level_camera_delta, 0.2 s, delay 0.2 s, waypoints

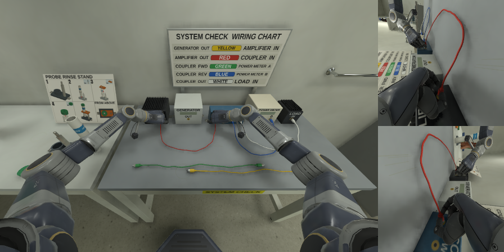R 159 524 586, -4 73 68, -100 0 -6, 3, tips 19 34 106, 18 58 107, 7 45 62, -10 43 56, -22 42 51. L -171 524 583, 2 73 69, -100 0 4, 3, tips 18 -33 107, 18 -58 107, 6 -45 63, -10 -43 56, -22 -42 51. Base. Head 0 44. Camera 564, 0 69 72, 100 0 0

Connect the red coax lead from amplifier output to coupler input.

R502501507501501500497t501520489i504483490m500500500r499500499l501499500 L498500507500499500497t502480489i504518488m500500500r500500500l501500500 B500501500
